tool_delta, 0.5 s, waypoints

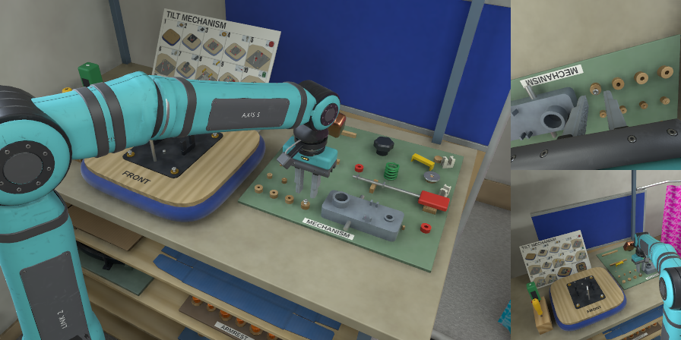R 109 675 767, 0 100 0, -87 0 50, 26. Base. Camera 739, -1 63 78, 100 1 0

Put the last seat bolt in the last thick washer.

R501500526500500500500 B500500500
